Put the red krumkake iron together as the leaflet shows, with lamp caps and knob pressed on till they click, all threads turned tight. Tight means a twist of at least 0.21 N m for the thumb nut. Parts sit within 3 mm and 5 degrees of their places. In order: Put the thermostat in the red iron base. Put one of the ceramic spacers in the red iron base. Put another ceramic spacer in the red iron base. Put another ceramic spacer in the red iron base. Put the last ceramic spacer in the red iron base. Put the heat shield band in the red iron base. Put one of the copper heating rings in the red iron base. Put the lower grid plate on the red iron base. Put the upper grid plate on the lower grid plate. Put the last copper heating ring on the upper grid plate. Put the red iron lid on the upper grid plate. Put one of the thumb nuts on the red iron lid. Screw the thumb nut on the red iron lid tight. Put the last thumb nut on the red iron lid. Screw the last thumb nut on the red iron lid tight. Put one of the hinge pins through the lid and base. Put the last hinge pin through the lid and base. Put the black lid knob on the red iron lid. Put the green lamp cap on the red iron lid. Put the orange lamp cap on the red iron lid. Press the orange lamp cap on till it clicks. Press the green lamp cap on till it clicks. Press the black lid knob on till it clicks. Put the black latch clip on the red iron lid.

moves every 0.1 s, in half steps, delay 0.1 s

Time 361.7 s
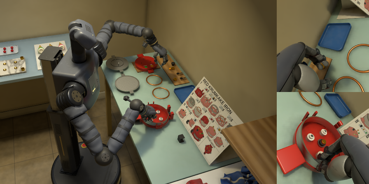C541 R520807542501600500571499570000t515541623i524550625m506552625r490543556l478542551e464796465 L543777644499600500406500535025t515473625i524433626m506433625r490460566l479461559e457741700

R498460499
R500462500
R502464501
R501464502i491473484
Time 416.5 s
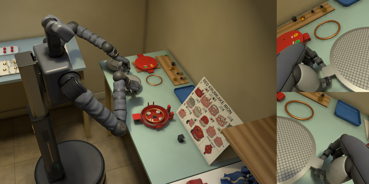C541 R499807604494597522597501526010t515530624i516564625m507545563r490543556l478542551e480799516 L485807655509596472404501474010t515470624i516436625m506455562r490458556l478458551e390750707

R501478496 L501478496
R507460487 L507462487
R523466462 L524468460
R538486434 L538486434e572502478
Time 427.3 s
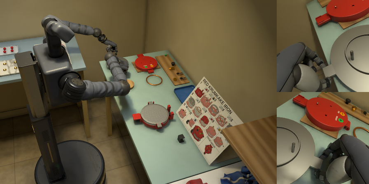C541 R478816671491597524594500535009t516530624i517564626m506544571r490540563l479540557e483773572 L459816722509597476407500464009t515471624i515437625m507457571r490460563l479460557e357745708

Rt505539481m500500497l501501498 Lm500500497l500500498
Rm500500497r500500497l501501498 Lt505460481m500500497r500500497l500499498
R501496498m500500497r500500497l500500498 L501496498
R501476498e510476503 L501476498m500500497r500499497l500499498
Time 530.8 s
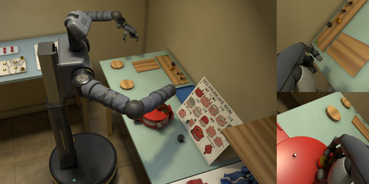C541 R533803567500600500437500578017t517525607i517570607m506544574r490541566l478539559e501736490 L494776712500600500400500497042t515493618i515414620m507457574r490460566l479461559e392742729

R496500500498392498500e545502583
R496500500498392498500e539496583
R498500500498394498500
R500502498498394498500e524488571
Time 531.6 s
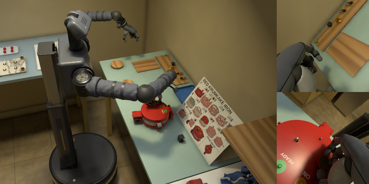C541 R532803568499600501409500459017t517525607i517570607m506544574r490541566l478539559e514735518 L494776712500600500400500497042t515493618i515414620m507457574r490460566l479461559e392742729

R500502498t501505499i501495500
hold
R500500500t501505500
Rt500499500i500499500
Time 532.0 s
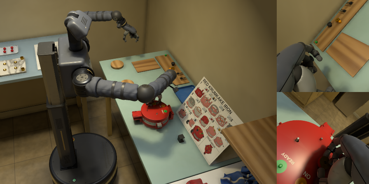C541 R532803568500600500409500458013t517527607i518566608m506544574r490541566l478539559e514735518 L494776712500600500400500497042t515493618i515414620m507457574r490460566l479461559e392742729

Rt500502499i500497499m500500499r500500499l501500499
Rt500505497i501494497m500500497r500500497l501500497
Rt501507497i501493497
Rm500500497r500500497
Rt501508498i501492498m500500497r500500497l501500498
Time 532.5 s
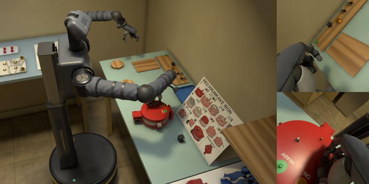C541 R532803568500600500409500458012t517528606i518565607m506544571r490540563l479539557e514735518 L494776712500600500400500497042t515493618i515414620m507457574r490460566l479461559e392742729

Rm500500497l501501498
Rm500500497r500500497l500501498
R500500500500514500500i501493497m500500497r500500497l500500498
R500500500500552500500
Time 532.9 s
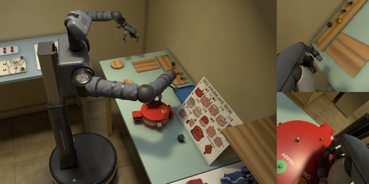C541 R532803568500600500409500459012t517528607i517565608m506544568r490540560l479540554e514735518 L494776712500600500400500497042t515493618i515414620m507457574r490460566l479461559e392742729

R502502500502588500500m500500497r500501498l500501498e487506452
R502500500502604500500
R502500498502606500500
R502500500500606500500m500501498r499501499l500501499e466502423
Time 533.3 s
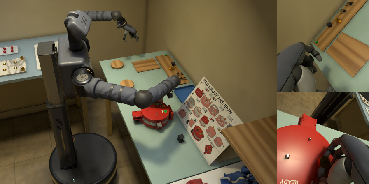C541 R532803568500600500402500522011t517528606i517565608m506544565r491541558l479541552e511736509 L494776712500600500400500497042t515493618i515414620m507457574r490460566l479461559e392742729

R502500500500606500500
R502500498502606500500e451492419
R502500498502606500500r500501499l500500499
R502500498500606500500
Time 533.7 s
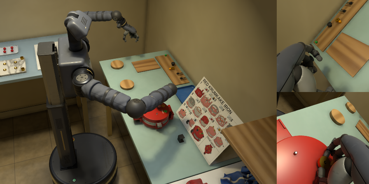C541 R533803567500600500446500584012t517528606i517565608m506545563r490542557l478542552e502736492 L494776712500600500400500497042t515493618i515414620m507457574r490460566l479461559e392742729

R502500498500600500500e448480442
R502500498502586498500e459468459
R502500498502572498500
R502502498500566500500e482464489
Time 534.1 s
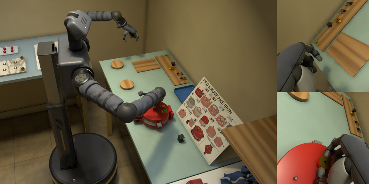C541 R533803567500600500512500599012t517528606i517565608m506545563r490543556l478541551e492732480 L494776712500600500400500497042t515493618i515414620m507457574r490460566l479461559e392742729

R500502498500564502500e486480490
R500500498500562502500e488508486
R500500498500562500500e492530486
R500500496500566500500
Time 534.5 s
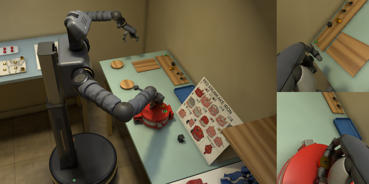C541 R532803567500600500560500580012t517528606i517565608m506545563r490543556l478541551e488731477 L494776712500600500400500497042t515493618i515414620m507457574r490460566l479461559e392742729

R500502498500572500500
R502500498500578498500
R502500498500588498500
R500500500500600500500
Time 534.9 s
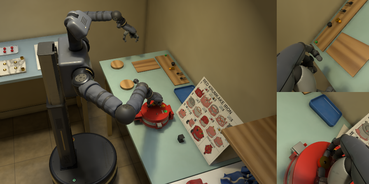C541 R532803566500600500590500543012t517528606i517565608m506545563r490543556l478541551e491733479 L494776712500600500400500497042t515493618i515414620m507457574r490460566l479461559e392742729

R500500500500606500500
R500500500500608500500e567500592
R500500500500608500500
R498502500498606502500e551508594
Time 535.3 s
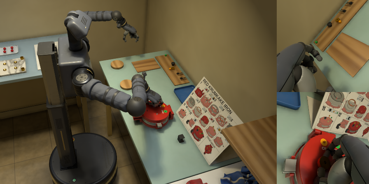C541 R532803567501600501591500458012t517528606i517565608m506545563r490543556l478541551e506735498 L494776712500600500400500497042t515493618i515414620m507457574r490460566l479461559e392742729

R498502500498606502500e541486593
R498500502500604502500t500506497i501493497e531456593
R498500502500572500500t500503499i500497499e516456562
R500500500500530500500t500499500i500501500
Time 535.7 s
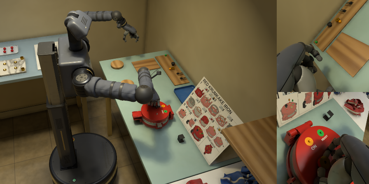C541 R532803567501600500544500410012t517528606i517566608m506545563r490543556l478541551e513729515 L494776712500600500400500497042t515493618i515414620m507457574r490460566l479461559e392742729

Rt500498500i500501500
Rt500496501i500502500
Rt500497500i500502500
hold
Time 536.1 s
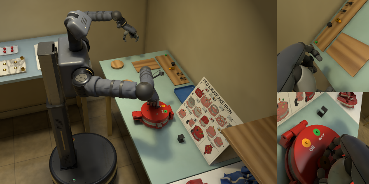C541 R532803567500600500542500409017t517525607i517568608m506545563r490543556l478541551e513729516 L494776712500600500400500497042t515493618i515414620m507457574r490460566l479461559e392742729

Rm500499503r500499502l500499501
R498500500500498500500m500500506r500497503l501497503
R500500498500466500500m500500506r500498506l501498505
R502500498500424500500m500500506r500499504
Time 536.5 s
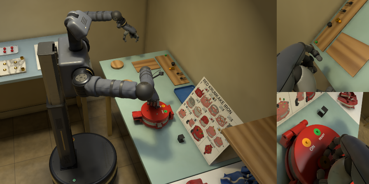C541 R532803567500600500545500411017t517524606i517569608m506544567r490541558l478539553e513729516 L494776712500600500400500497042t515493618i515414620m507457574r490460566l479461559e392742729

R502498498500400500500m500499505r500500503e472478435
R500498498500394500500m500499504r500500502l500501503
R500498498500394500500m500500503r500500502l500500504e453490411
R502500500500394500500r500500502
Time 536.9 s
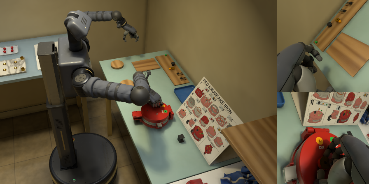C541 R532803567499600500593501463017t517524606i517569608m506543573r490540563l479540557e507726503 L494776712500600500400500497042t515493618i515414620m507457574r490460566l479461559e392742729

R502500500500394500500r500500502e439502410
R502500500502396500500r500500502
R502498500502404500500r500500502e446498438
R502500500502416500500e463482465
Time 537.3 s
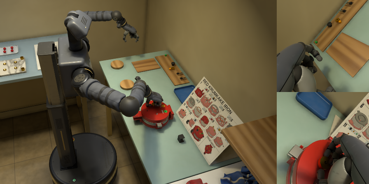C541 R532803567499600499592501538017t517524606i517569608m506544574r490540565l478539560e495726485 L494776712500600500400500497042t515493618i515414620m507457574r490460566l479461559e392742729

R502500500502424500500
R502500500502434500500e488468498
R504498500502444498500e496482504
R504498502500448498500e500512496
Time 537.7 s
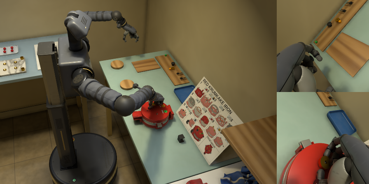C541 R532803567500600500560500580017t517524606i517569608m506544574r490540566l478539560e490721481 L494776712500600500400500497042t515493618i515414620m507457574r490460566l479461559e392742729

R502500500500448500500e502544488
R500500500500442500500e506558490
R500500500500436500500
R498500502500430500500
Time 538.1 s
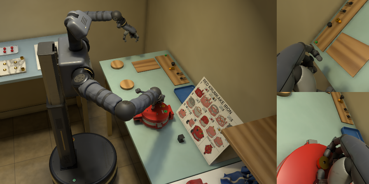C541 R533803567500600500518500598017t517524606i517569608m506544574r490540566l478539560e491730479 L494776712500600500400500497042t515493618i515414620m507457574r490460566l479461559e392742729

R498500504500418500500
R498500504500404500500
R498500502500396500500e554516564
R498500502500392500500
